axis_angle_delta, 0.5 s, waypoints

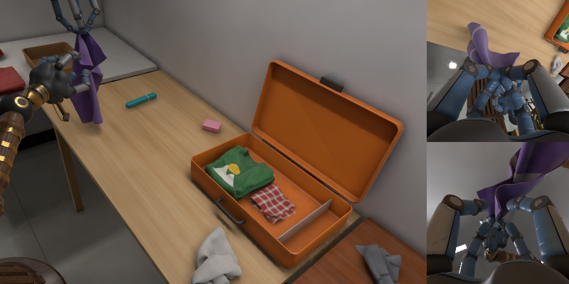R 542 189 341, 77 64 0, -58 70 42, 55, tips 0 -37 179, 37 0 179, 0 37 179, -37 0 178. L 620 283 425, 7 -25 -97, 93 -34 16, 10, tips 0 15 174, 8 2 171, -3 -15 174, -15 3 174. Base. Camera 242 -866 850, 53 59 -61, 78 -62 8

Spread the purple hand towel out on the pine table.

right position: 0.6 0.5 -0.1; gripper: 5.4; index: 0.0 0.0 0.0; middle: 0.0 0.0 -0.1; ring: 0.0 0.0 0.0
left position: 0.0 0.0 0.0; rotation: 0.48 -0.24 -0.84 0.1; gripper: 0.0; thumb: 0.0 -1.2 -0.8; index: -1.5 -0.2 -1.1; middle: 0.4 2.3 -1.5; ring: 2.4 -0.3 -1.6
base: 0.0 0.0 0.0
